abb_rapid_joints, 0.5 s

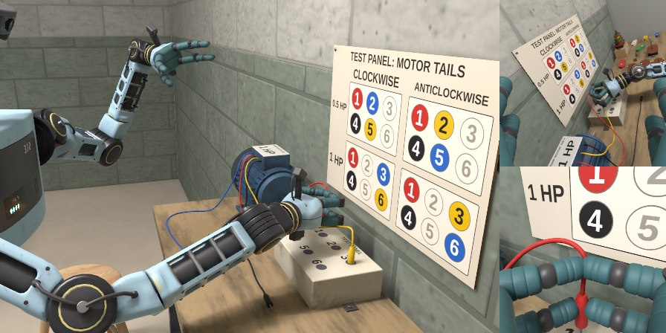R joints 54 9 -40 65 -103 23 -128, 724 39 955, 70 71 -6, 72 -70 0, 0, tips 19 -5 107, 19 5 108, -19 9 107, -19 -11 108. L joints 24 60 35 113 -61 75 -132, 419 313 1211, 61 -79 -7, -73 -53 -42, 112, tips 19 66 131, 19 -66 131, -19 -66 131, -19 66 131. Torso joints 569. Base. Camera 520 -834 1308, 4 95 -30, 100 -5 0
T_ROB_R: MoveAbsJ [53.6,9.1,-39.8,64.7,-103.1,22.7,-128.3], vmax, fine, tool0;
T_ROB_R: g_MoveTo 0.0;
T_ROB_R: Set_thumb [18.6,-4.5,107.5];
T_ROB_R: Set_index [18.6,5.5,108.0];
T_ROB_R: Set_middle [-18.6,8.7,107.3];
T_ROB_R: Set_ring [-18.6,-10.5,107.6];
T_ROB_L: MoveAbsJ [24.2,60.3,34.9,113.0,-61.3,75.2,-132.4], vmax, fine, tool0;
T_ROB_L: g_MoveTo 111.7;
T_ROB_L: Set_thumb [18.6,66.1,131.0];
T_ROB_L: Set_index [18.6,-66.2,131.0];
T_ROB_L: Set_middle [-18.6,-66.2,131.0];
T_ROB_L: Set_ring [-18.6,66.1,131.0];
Set_torso [569.0];
Set_base [0.0,0.0,0.0];

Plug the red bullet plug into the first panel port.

T_ROB_R: MoveAbsJ [53.2,8.7,-40.7,62.7,-102.1,22.7,-130.9], vmax, fine, tool0;
T_ROB_R: g_MoveTo 0.3;
T_ROB_R: Set_thumb [18.6,5.8,98.1];
T_ROB_R: Set_index [18.6,-11.3,92.1];
T_ROB_R: Set_middle [-18.6,-7.6,92.8];
T_ROB_R: Set_ring [-18.6,5.1,93.5];
Set_base [0.2,0.1,0.0];
